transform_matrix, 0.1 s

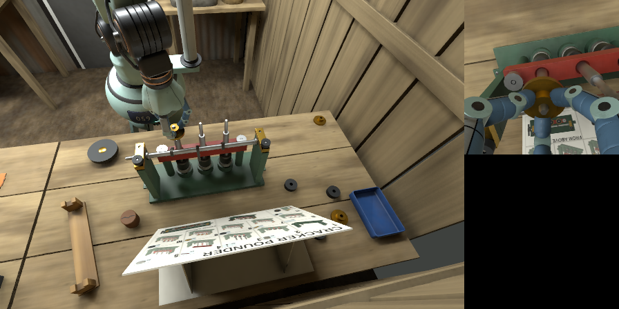R 346 132 241, -3 1 -100, 64 77 -1, 18, tips 0 -15 146, 16 9 146, -15 10 145. Base. Camera 754 192 685, -55 14 -82, 19 98 4
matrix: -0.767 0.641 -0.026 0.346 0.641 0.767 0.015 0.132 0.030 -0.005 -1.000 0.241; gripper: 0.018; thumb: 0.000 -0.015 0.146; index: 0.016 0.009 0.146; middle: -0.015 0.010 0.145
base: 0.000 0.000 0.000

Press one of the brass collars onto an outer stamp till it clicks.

matrix: -0.767 0.641 -0.026 0.346 0.641 0.767 0.015 0.131 0.030 -0.005 -1.000 0.237; gripper: 0.004; thumb: 0.000 0.005 0.134; index: -0.012 -0.007 0.127; middle: 0.013 -0.003 0.128
